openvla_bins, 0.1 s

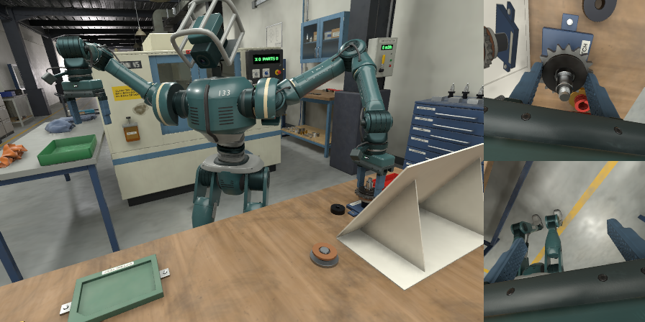R -473 -129 787, 6 93 36, -96 -5 29, 110. L 395 85 776, 7 93 36, -33 -32 89, 58. Base. Camera 456, -6 -93 -36

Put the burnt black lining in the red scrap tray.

128 128 128 128 128 128 255 128 128 128 128 128 128 99 128 128 128
